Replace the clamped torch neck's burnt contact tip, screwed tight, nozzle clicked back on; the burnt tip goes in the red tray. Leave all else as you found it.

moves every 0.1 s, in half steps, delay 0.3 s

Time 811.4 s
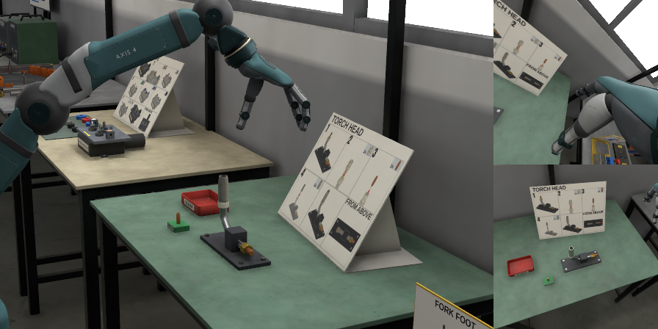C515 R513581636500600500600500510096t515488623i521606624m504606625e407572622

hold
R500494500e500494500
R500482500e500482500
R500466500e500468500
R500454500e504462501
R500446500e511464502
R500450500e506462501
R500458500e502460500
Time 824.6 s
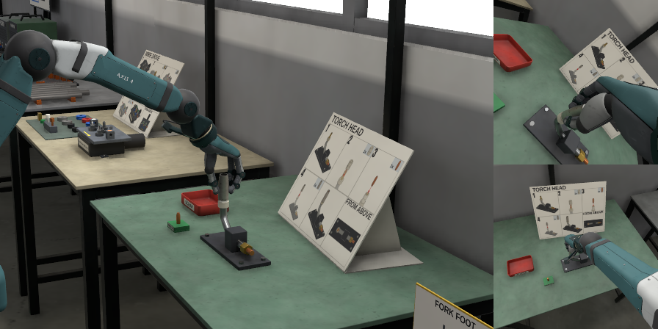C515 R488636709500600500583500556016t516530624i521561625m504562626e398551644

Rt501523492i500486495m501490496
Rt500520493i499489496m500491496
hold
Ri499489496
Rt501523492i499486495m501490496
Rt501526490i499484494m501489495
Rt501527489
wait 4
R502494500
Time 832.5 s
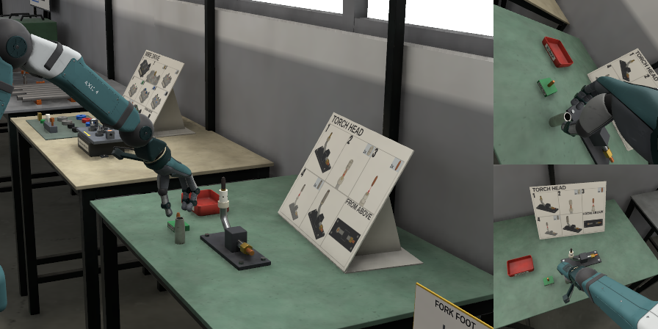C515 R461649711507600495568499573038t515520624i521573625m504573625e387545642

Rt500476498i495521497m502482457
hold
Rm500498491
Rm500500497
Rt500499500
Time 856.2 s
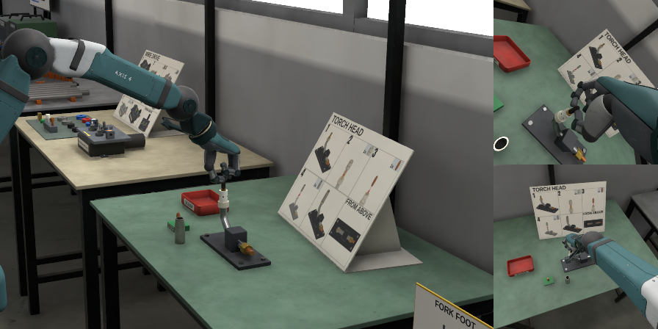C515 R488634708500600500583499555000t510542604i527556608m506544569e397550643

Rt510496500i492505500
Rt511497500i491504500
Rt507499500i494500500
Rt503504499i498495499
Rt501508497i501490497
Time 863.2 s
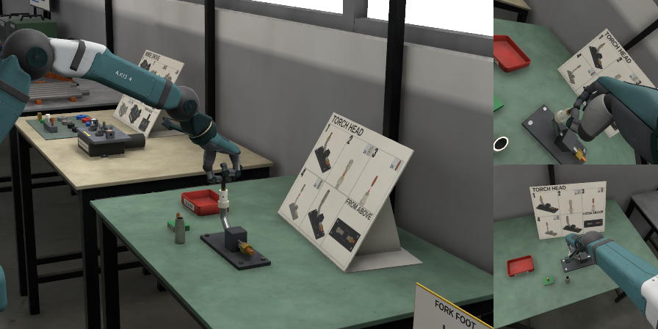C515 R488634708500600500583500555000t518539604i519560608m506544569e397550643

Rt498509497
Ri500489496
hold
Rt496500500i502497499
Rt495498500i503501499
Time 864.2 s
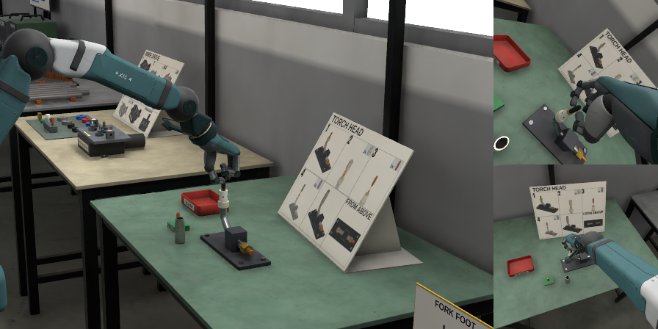C515 R488634708500600500583500555000t507540604i528558608m506544569e397550643

Rt505501499i495498499
Rt502506498i499492498
Rt501509497i502489497
Rt499508498i502490497
hold
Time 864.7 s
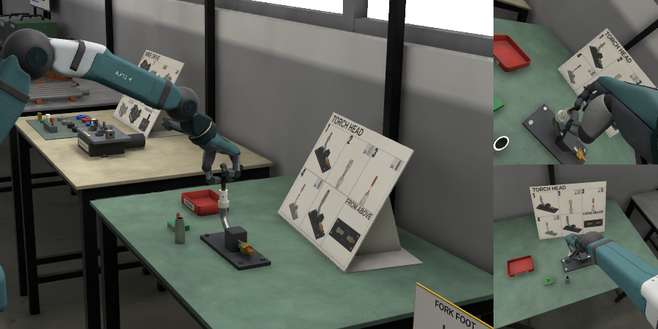C515 R488634708500600500583500555003t518535604i518563608m506544569e397550643

Rt498507497i502491496
Ri502491495
Rt498507496i502490495
Rt498508496i502490495
hold
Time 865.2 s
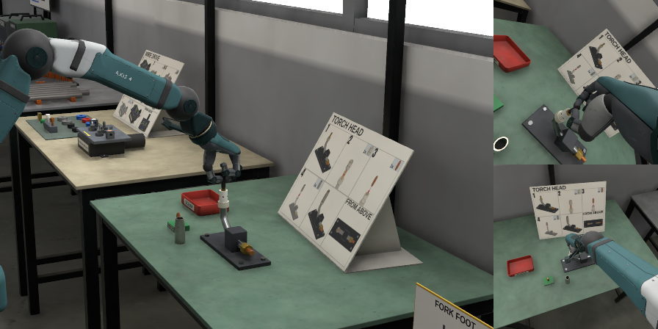C515 R488634708500600500583500555000t518539604i519560609m506544569e397550643

Rt499509497i501489496
hold
Rt497501500i502497499
Rt495499500i502500499
Rt495497500i502502499
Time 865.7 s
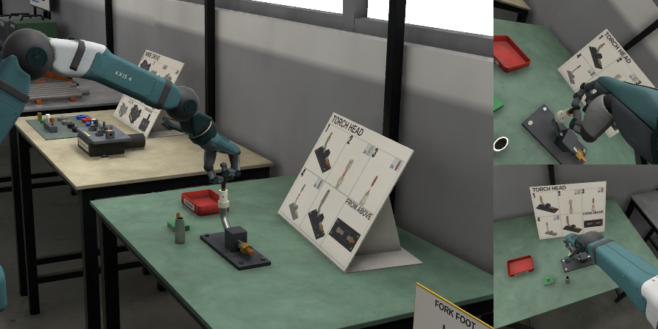C515 R488634708500600500583499555000t513541604i524559609m506544569e397550643

Rt498496500i501504500
Rt504495500i496505500
Rt510496500i492505500
Rt511497500i490504500
Rt508500499i494500499
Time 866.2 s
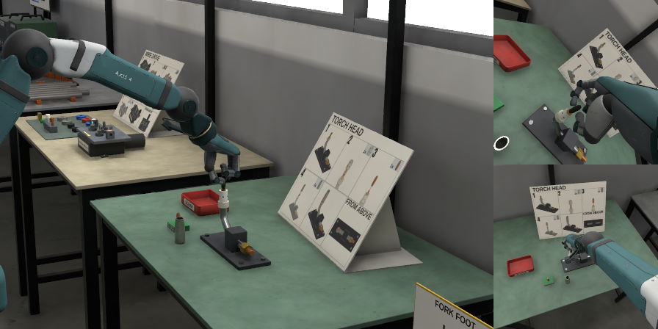C515 R488634708500600500583500555000t507540604i528558608m506544569e397550643

Rt503504498i498494498
Rt501508497i501490497
Rt500509497i501490497
Rt499506498i502491497
Rt498507498
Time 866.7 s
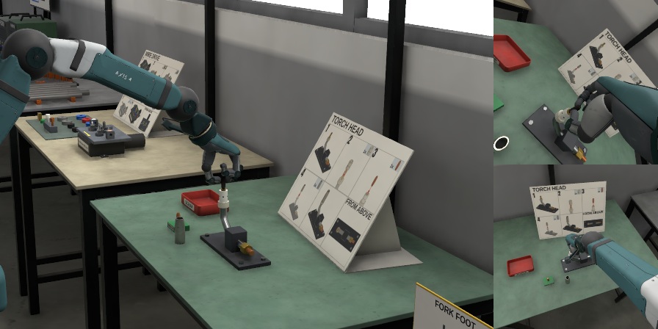C515 R488634708500600500583500555002t519537603i518562607m506544569e397550643

Rt498507497
Rt497507497i502490496
Rt498508497i503490496
Rt498508497
Rt499509496i501490495
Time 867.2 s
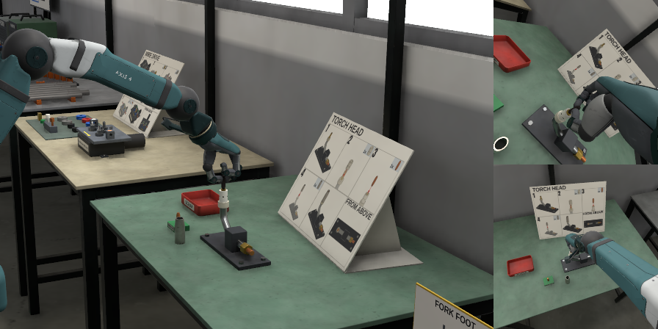C515 R488634708500600500583500555000t517540604i519560608m506544569e397550643

Ri499490495
Ri498490495
Rt500505498i499494497
Rt497500499i502498498
Rt495498500i504501499
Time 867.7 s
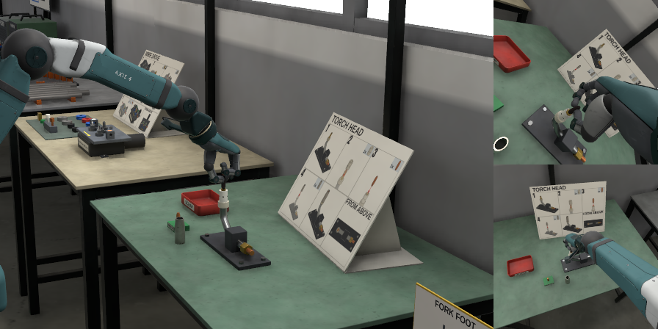C515 R488634708500600500583499555000t513541604i525559609m506544569e397550643

Rt496496500i502502499
Rt502495500i498505500
Rt508496500i493505500
Rt510497500i491504500
Rt499500500i501499500
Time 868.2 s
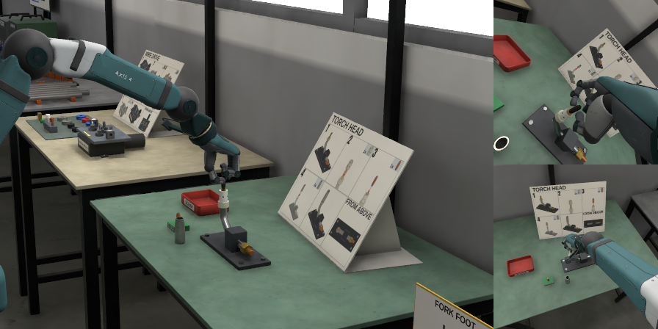C515 R488634708500600500583500555000t507540604i529558607m506544569e397550643

Rt500497502i499499501m500499503
Rt503496503i497500501m500499505
Rt505496502i495501500
Rt503504501i497495500
Rt501505500
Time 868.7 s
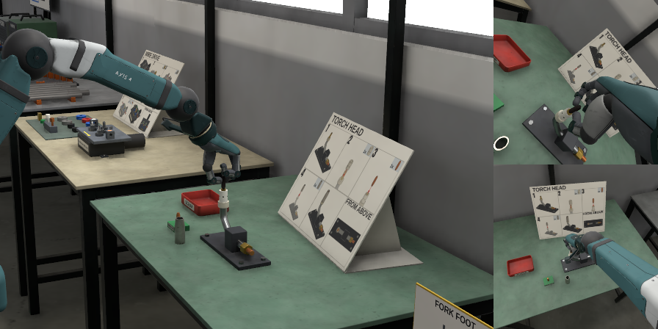C515 R488634708500600500583500555002t513536604i523562608m506544570e397550643

Rt500504500i499500500
hold
hold
Rt500497500i500499499
Rt500498499i501496498m500500499
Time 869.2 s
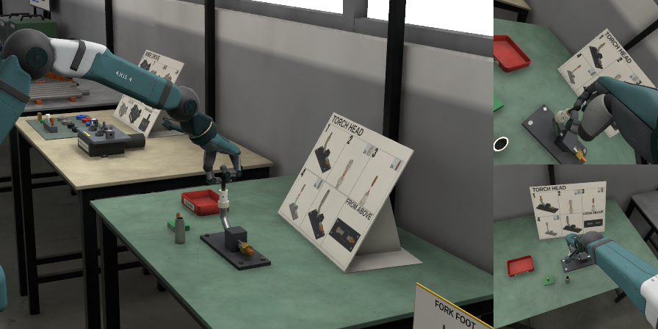C515 R488634708500600500583500555000t518537606i518561608m506543574e397550643

Rt500501498i501494498m500500497
Rt500504497i501493497
Rt501504498m500500497
Rt501503499i501494497m500500497
Rm500500497
Rm500500497
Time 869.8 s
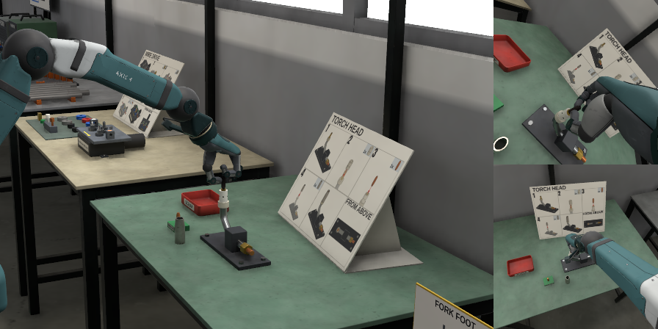C515 R488634708500600500583500555000t518536605i518560607m507544572e397550643

Rm500500497
Rm500500497
Rm500500497
Rt500502499m500500497
Rm500501498
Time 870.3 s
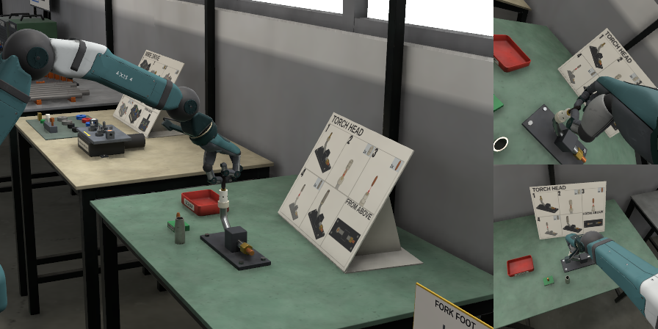C515 R488634708500600500583500555000t518538604i518559607m507544567e397550643

hold
Rm500501499
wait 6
Rt501503498i501497498m500500501
Rt500497500i500504500m500500502
Ri500505500m500500503
Rt500497500
Rt501498500m500500502
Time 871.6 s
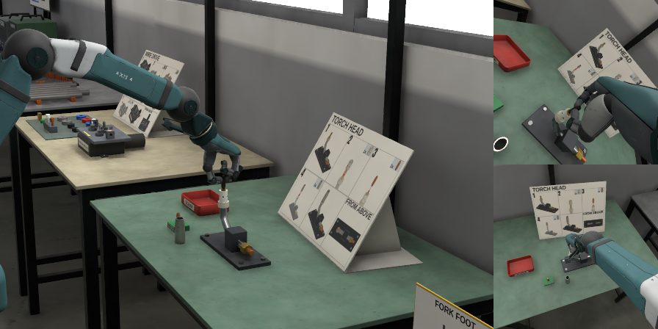C515 R488634708500600500583500555000t518538604i518559607m507545563e397550643

Ri499500500m500500502
Rt501500500
Rt500503499i500496499m500500502
Rt500508498i501491498
Rt500510497i502489497
Rt499507498
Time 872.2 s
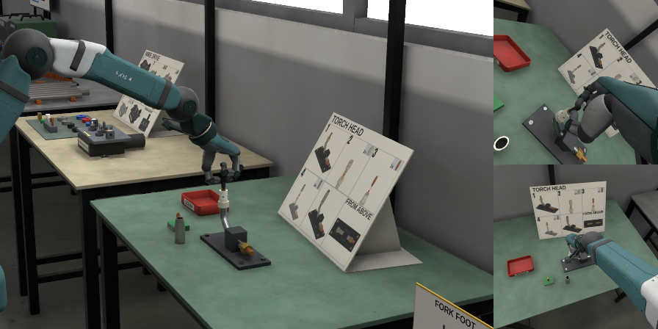C515 R488634708500600500583500555004t519535604i518564607m507545567e397550643

hold
Rt498507497i502491496
Rt498507497m500500501
Rt498508497i503490496
Rt498508497
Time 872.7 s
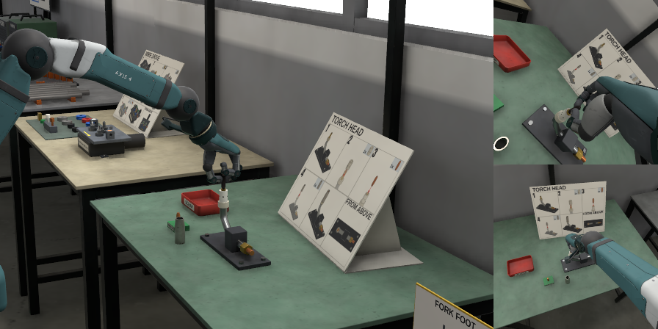C515 R488634708500600500583500555000t518540604i518560608m507545568e397550643

Rt498509497i502490496
Ri500490495
Rt500509496i499490495
Rt497501500i502497499
Rt495498500i503500499
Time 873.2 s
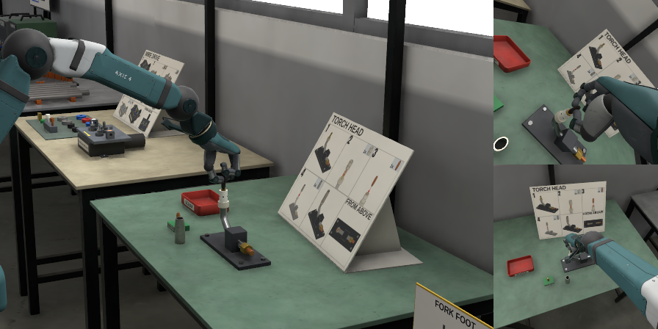C515 R488634708500600500583499555000t513541605i524559608m507545569e397550643

Rt496497500i503502499
Rt499495500i500504500
Rt505495500i495505500
Rt510496500i491505500
Rt511497500i491503500
